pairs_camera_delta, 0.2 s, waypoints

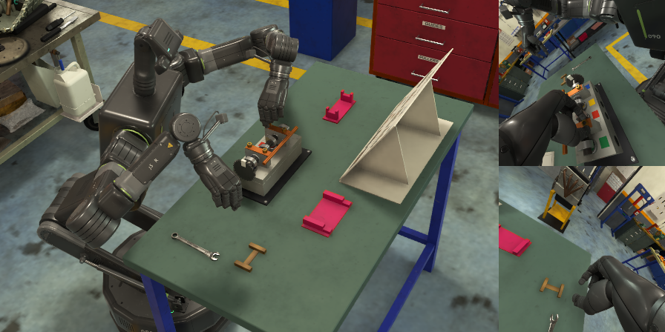R -50 90 1509, 7 74 67, 73 42 -54, 10, tips 15 29 125, 15 65 126, 6 44 74, -10 40 66, -21 39 59. L 59 -132 1835, 8 74 67, 41 -64 65, 3, tips 15 -34 124, 17 -60 125, 6 -45 63, -10 -43 56, -22 -42 51. Camera 2119, -7 -74 -67

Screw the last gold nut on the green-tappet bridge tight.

R: position x=+0 y=-1 z=+0 thumb thumb_x=+0 thumb_y=-1 thumb_z=+0 index index_x=+0 index_y=+0 index_z=+0 middle middle_x=+0 middle_y=+0 middle_z=+0 ring ring_x=+0 ring_y=+0 ring_z=+0 little little_x=+1 little_y=+0 little_z=-1 | L: position x=-1 y=-1 z=+1 rotation rx=-2.4 ry=-19.6 rz=-17.6 grip=+3 thumb thumb_x=+0 thumb_y=+2 thumb_z=+0 index index_x=-1 index_y=-3 index_z=+0 middle middle_x=+0 middle_y=+0 middle_z=+0 ring ring_x=+0 ring_y=+0 ring_z=+0 little little_x=+0 little_y=+0 little_z=+0
